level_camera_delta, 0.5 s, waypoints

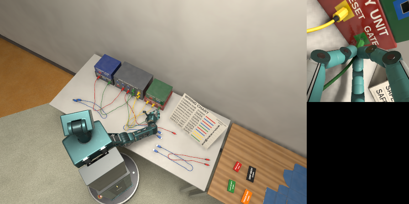R 157 1605 757, 44 34 83, 85 -47 -26, 2, tips 0 -10 152, 6 3 151, -10 6 152. Base. Camera 2449, 7 88 47, 100 -8 0

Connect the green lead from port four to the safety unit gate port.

R509500515500500500498t500507497i494497497m509495496 B500500500
